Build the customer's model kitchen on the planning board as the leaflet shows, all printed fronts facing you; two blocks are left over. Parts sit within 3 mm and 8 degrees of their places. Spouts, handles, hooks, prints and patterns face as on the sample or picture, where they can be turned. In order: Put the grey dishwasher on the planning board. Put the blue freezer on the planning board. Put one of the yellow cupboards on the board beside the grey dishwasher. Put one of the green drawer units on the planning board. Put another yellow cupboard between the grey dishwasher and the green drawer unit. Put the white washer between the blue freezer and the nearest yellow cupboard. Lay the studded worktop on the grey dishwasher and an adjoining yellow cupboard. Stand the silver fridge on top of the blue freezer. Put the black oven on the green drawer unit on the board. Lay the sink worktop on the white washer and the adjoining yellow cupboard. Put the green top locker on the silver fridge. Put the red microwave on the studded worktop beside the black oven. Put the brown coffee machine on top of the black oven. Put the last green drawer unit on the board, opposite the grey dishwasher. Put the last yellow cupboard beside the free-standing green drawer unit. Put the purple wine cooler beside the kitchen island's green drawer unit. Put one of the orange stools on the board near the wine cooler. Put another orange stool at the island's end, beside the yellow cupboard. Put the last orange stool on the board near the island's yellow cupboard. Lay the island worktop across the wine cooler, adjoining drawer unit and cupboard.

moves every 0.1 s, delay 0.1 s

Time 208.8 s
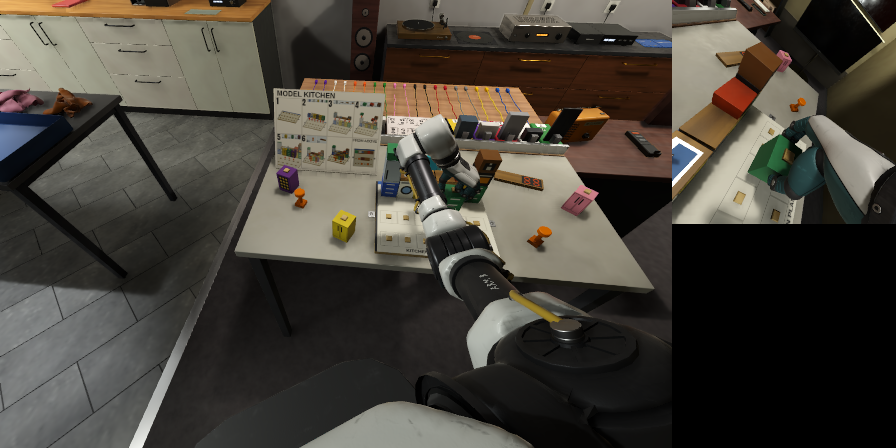C550 R583640396500600499600500491047t516516624i524578625m507578625r490543556l478542551e554602319 E476550

R499530499
R499520499
R499511499
R500506499
R500506499
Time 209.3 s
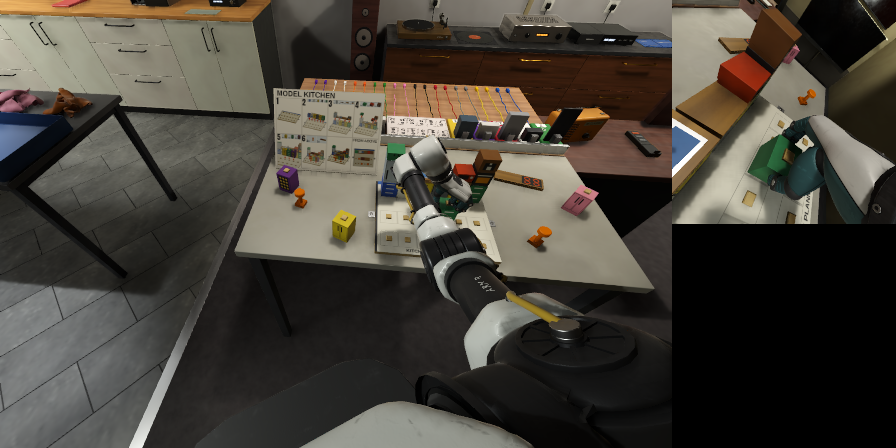C550 R583652396500600499600500491047t516516624i524578625m507578625r490543556l478542551e551603318 E476550

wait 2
Rt501525494i498486498m499488497
R499501499t500509499i499495500m500496499
R499500499t500499500i500501500m500501500
R499499499t500497500i501503500m500503500
R499494499t500496500i500505500m500505500
